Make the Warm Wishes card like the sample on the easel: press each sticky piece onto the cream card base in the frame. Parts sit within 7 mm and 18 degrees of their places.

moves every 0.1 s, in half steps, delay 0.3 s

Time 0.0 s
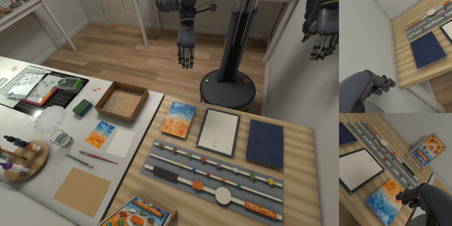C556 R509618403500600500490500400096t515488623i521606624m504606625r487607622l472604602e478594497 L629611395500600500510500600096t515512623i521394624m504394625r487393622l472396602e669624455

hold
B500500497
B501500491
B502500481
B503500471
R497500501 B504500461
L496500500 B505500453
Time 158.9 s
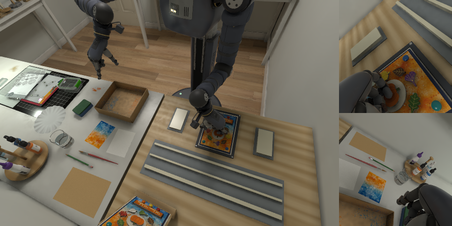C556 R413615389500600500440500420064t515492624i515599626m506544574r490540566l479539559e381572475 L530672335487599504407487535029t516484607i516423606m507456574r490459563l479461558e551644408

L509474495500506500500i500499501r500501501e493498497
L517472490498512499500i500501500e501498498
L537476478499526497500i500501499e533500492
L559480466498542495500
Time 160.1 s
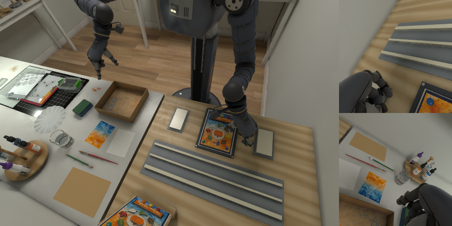C556 R413615389500600500440500420064t515492624i515599626m506544574r490540566l479539559e381572476 L555659320497600506446494584029t516484607i516422608m507457574r490460566l479461559e580640403

L543480474496532500500
L523488486496518500500
L510496496498508499500
hold
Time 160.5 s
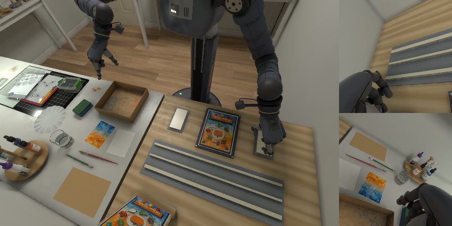C556 R413615389500600500440500420064t515492624i515599626m506544574r490540566l479539559e381572476 L571651310500600502484498599029t516484607i516422608m507457574r490460566l479461559e599630402

hold
hold
hold
hold
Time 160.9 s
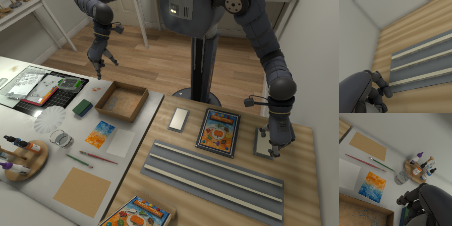C556 R413615389500600500440500420064t515492624i515599626m506544574r490540566l479539559e381572475 L574650308500600500493500600029t516484607i516422608m507457574r490460566l479461559e602628402

hold
hold
hold
hold
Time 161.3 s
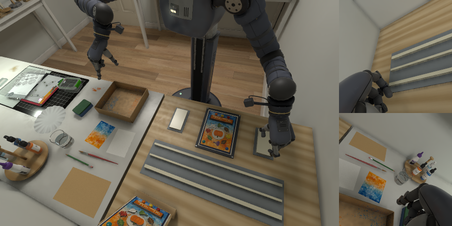C556 R413615389500600500440500420064t515492624i515599626m506544574r490540566l479539559e381572475 L574650308500600500493500600029t516484607i516422608m507457574r490460566l479461559e602628403

hold
hold
hold
hold
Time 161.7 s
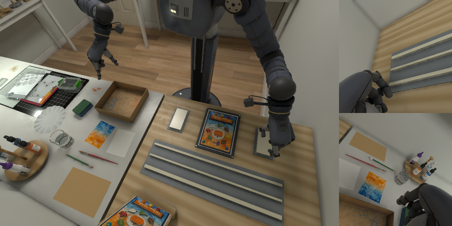C556 R413615389500600500440500420064t515492624i515599626m506544574r490540566l479539559e381572475 L574650308500600500493500600029t516484607i516422608m507457574r490460566l479461559e602628403

done
